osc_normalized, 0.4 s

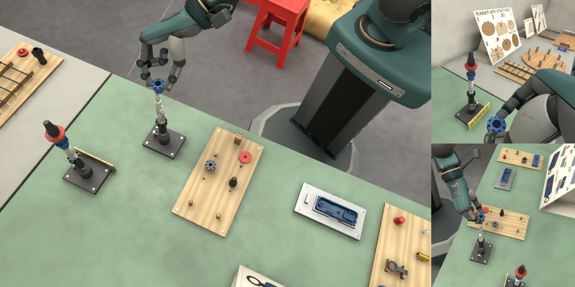R 640 -169 244, 43 31 -85, 58 -82 0, 10, tips 15 29 124, 15 64 125, 6 45 63. Camera 831 161 718, -35 -30 -89, -75 66 7

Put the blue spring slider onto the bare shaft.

[0.011, -0.020, -0.001, 0.000, 0.000, 0.000, 1.00, 0.000, 0.000, 0.000, 0.000, 0.000, 0.000, 0.000, 0.000, 0.000]
